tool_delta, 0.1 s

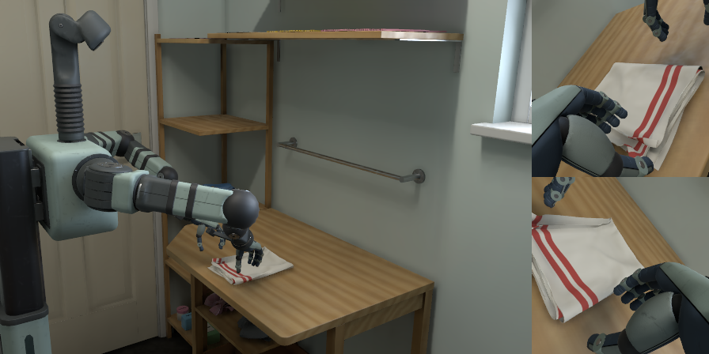R -54 653 1448, -12 98 14, 56 -5 83, 50, tips 12 8 104, 18 71 105, 3 71 105, -11 71 102. L -170 647 1577, 10 98 -17, -98 6 -19, 50, tips 12 -8 105, 18 -70 105, 3 -71 105, -11 -71 102. Base. Camera 726, 0 25 97, 100 -1 0

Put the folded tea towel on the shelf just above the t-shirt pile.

R514499511498502503501t500501500i500500500m500500500r500500500 L499496509501502495501t500500500i500500500m500500500r500500500 B500500500
